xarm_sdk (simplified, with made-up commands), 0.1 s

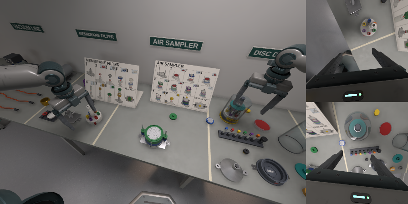R 580 -423 223, -1 1 -100, -42 -91 0, 112. L 456 397 178, 0 0 -100, 92 -40 0, 120. Base. Camera 134 8 676, 68 7 -73, 11 -99 0
right.set_servo_cartesian([579.8, -423.3, 223.0, -179.8, 0.6, -24.7])
right.set_gripper_position(744)
left.set_servo_cartesian([455.8, 396.9, 177.7, 179.9, 0.0, 66.3])
left.set_gripper_position(796)
base.move(0.0, 0.0, 0.0)

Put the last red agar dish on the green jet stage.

right.set_servo_cartesian([599.2, -501.9, 230.9, -180.1, 0.1, -37.7])
left.set_servo_cartesian([455.8, 397.0, 177.9, 179.9, 0.0, 66.3])
base.move(-0.1, -0.2, 0.0)
